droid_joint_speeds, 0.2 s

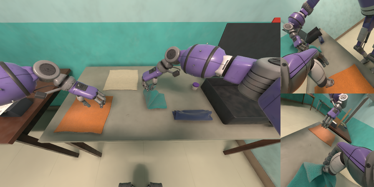R joints 108 31 -95 74 118 -57 -58, 551 -49 119, 0 0 -100, 0 100 0, 2, tips 14 33 125, 21 50 126, 8 50 126, -13 47 122. L joints 104 70 -92 104 119 -60 -69, 429 231 123, 0 -2 -100, 0 100 -2, 50, tips 15 -15 124, 21 -79 125, 4 -79 125, -13 -80 122. Torso joints 439. Base. Head 0 49. Camera 161 0 520, 66 0 -75, 0 -100 0

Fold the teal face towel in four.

[-0.05, 0.13, 0.01, 0.02, -0.03, -0.07, -0.09, 1.00, 0.000, 0.000, 0.000, 0.000, 0.000, 0.000, 0.000, 0.000, 0.000, 0.000, 0.000, 0.000, 0.00, 0.00, 0.00, 0.00, 0.00, 0.00, -0.01, 0.48, 0.000, 0.000, 0.000, 0.000, 0.000, 0.000, 0.000, 0.000, 0.000, 0.000, 0.000, 0.000, 0.000, 0.000, 0.000, 0.00, 0.00, 0.00]
